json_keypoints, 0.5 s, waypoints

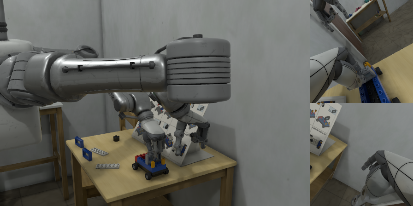R 522 -287 195, 2 9 -100, 99 -14 0, 56, tips 11 2 134, 16 100 136, 7 47 80, -11 43 71. L 542 -60 72, 1 -7 -100, 1 100 -7, 0, tips 18 -45 133, 18 -56 135, 7 -49 68, -11 -47 60. Base. Camera -83 -928 566, 57 78 -25, 81 -59 0
{"right": {"points": [519.8, -297.5, 314.8, 484.4, -281.7, 195.2, 559.1, -292.2, 195.5], "thumb": [10.6, 1.8, 134.1], "index": [16.5, 99.8, 135.7], "middle": [6.7, 47.2, 80.0], "ring": [-10.9, 43.4, 71.0]}, "left": {"points": [540.9, -51.3, 192.0, 542.1, -49.7, 71.6, 542.0, -69.7, 73.0], "thumb": [17.7, -45.0, 132.9], "index": [18.2, -56.4, 134.6], "middle": [6.8, -48.6, 67.7], "ring": [-11.2, -46.5, 59.9]}, "base": [0.0, 0.0, 0.000]}

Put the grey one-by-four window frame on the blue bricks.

{"right": {"points": [519.9, -298.0, 314.4, 484.6, -282.2, 194.8, 559.2, -292.6, 195.1], "thumb": [10.6, 1.9, 134.2], "middle": [6.7, 47.2, 80.1], "ring": [-10.9, 43.5, 70.7]}, "left": {"points": [541.4, -44.4, 192.1, 542.6, -42.6, 71.7, 542.5, -62.6, 73.1], "thumb": [22.6, -83.6, 110.6], "index": [26.3, -18.6, 109.9], "middle": [6.8, -48.6, 67.5], "ring": [-11.1, -46.2, 59.7]}, "base": [-0.2, 0.4, 0.000]}
